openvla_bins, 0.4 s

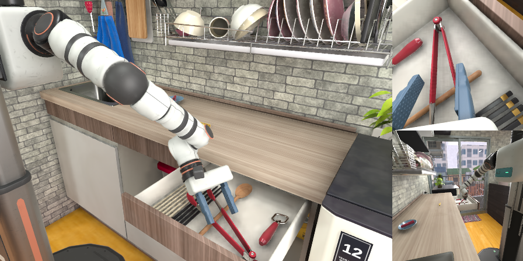R 40 227 704, 37 88 -28, -86 21 -47, 65. Camera 1291, 0 -91 -41

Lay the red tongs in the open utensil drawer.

127 93 113 110 133 119 173
